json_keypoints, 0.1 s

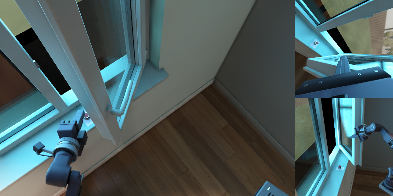R 445 144 374, 84 -4 -53, 54 6 84, 0. Camera 151 -76 1198, 39 -1 -92, -2 -100 0
{"arm": {"points": [343.4, 149.3, 437.8, 439.4, 143.5, 365.4, 450.1, 144.8, 382.2]}}

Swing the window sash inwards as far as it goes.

{"arm": {"points": [360.6, 142.2, 438.2, 457.1, 138.0, 366.3, 467.7, 139.3, 383.2]}}
